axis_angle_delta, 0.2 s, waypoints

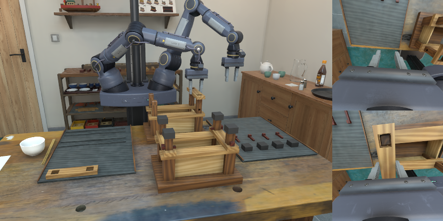R 340 288 233, -1 0 -100, 1 -100 0, 43. L 296 504 281, 0 0 -100, 0 -100 0, 40. Base. Camera 1521 -78 562, -93 16 -34, 17 98 0

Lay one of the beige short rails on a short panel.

right position: 0.0 0.0 -0.9; rotation: -0.67 -0.46 -0.58 0.9; gripper: 3.3
left position: 0.0 0.0 0.0; rotation: 0.78 0.62 -0.01 0.1
base: 0.0 0.0 0.0
